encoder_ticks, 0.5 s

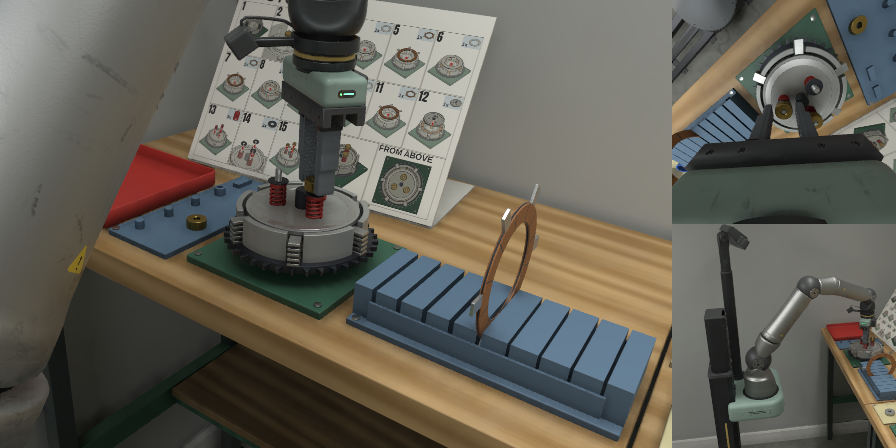R joints 4 32 29 86 -16 67 -122, 580 152 109, 0 0 -100, 51 86 0, 32. Torso joints 441. Camera 23 -224 372, 77 48 -43, 55 -83 7
2099,2408,2381,3022,1865,2808,664,32,441

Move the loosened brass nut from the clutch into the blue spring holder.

1990,2388,2224,3018,1951,2801,1337,32,441
